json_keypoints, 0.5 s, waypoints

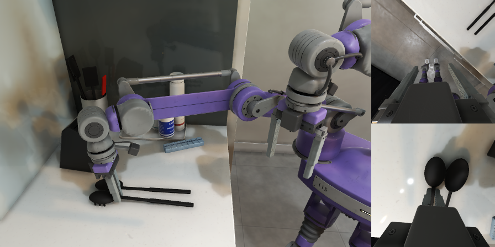R 659 -405 23, -9 9 -99, -71 -71 0, 9. L 408 -65 226, 0 0 -100, 0 -100 0, 80. Camera 892 159 621, -55 -65 -53, -76 65 0
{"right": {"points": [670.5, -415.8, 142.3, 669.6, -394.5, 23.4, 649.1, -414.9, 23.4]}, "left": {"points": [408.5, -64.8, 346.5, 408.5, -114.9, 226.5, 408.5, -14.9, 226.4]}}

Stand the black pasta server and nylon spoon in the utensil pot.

{"right": {"points": [647.9, -410.0, 184.1, 648.6, -396.6, 64.4, 634.5, -410.7, 64.4]}, "left": {"points": [408.5, -64.8, 346.5, 408.5, -114.9, 226.6, 408.4, -14.9, 226.4]}}
